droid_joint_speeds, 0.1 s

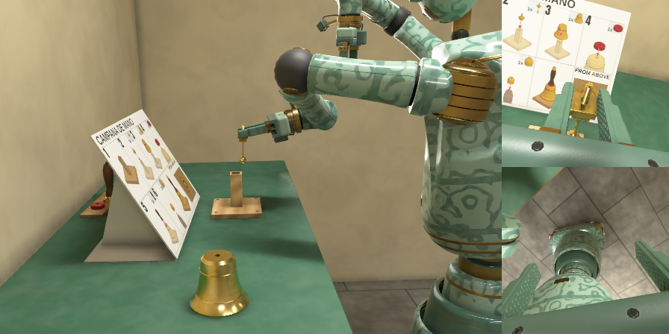R joints 141 39 -93 113 -95 122 -146, 384 -147 350, 0 0 -100, 0 -100 0, 110. L joints 111 9 -116 104 79 -137 -6, 608 89 207, 89 41 -21, 42 -91 0, 27. Torso joints 254. Base. Camera 98 1183 417, 40 -89 -24, -92 -40 -2

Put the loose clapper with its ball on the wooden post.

[0.00, 0.00, 0.00, 0.00, 0.00, 0.00, 0.00, 0.00, -0.05, 0.27, -0.11, 0.12, -0.34, 0.27, -0.18, 0.99, 0.000, 0.000, 0.000, 0.00]
